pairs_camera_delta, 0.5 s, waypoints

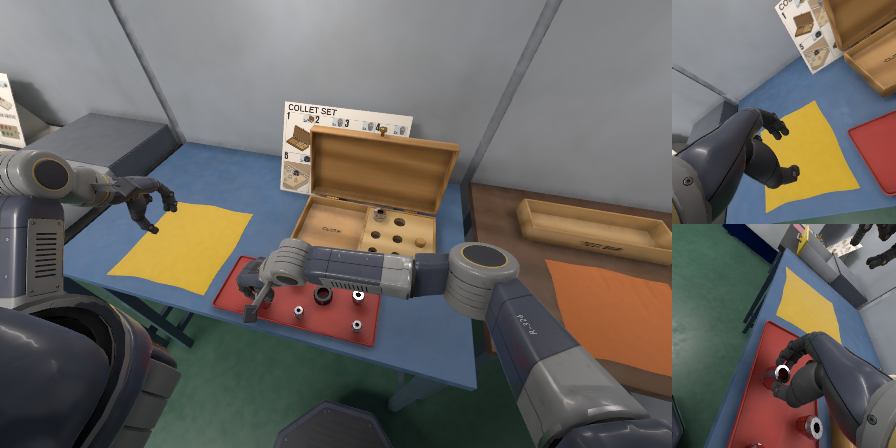R -186 177 637, 0 66 75, -90 -33 28, 24, tips 15 27 124, 24 65 125, 6 67 125, -10 40 63, -21 39 57. L -393 -14 580, 0 66 75, -10 75 -66, 51, tips 15 -15 124, 23 -80 125, 6 -81 125, -10 -40 66, -22 -39 59. Base. Head 14 49. Camera 645, 0 -66 -75

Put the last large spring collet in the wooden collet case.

R: position x=+0 y=-8 z=-9 grip=-15 thumb thumb_x=+3 thumb_y=+27 thumb_z=-10 index index_x=-2 index_y=-15 index_z=-5 middle middle_x=-1 middle_y=-15 middle_z=-6 ring ring_x=+0 ring_y=+0 ring_z=-5 little little_x=+0 little_y=+1 little_z=-4 | L: position x=+6 y=+0 z=-1 rotation rx=-0.1 ry=+0.8 rz=-0.7 grip=+4 thumb thumb_x=+0 thumb_y=+3 thumb_z=+0 index index_x=+0 index_y=-1 index_z=+0 middle middle_x=+0 middle_y=-1 middle_z=+0 ring ring_x=+0 ring_y=+0 ring_z=+0 little little_x=+0 little_y=+0 little_z=+0 | base forward=+0 left=+0 turn_left=+0.0
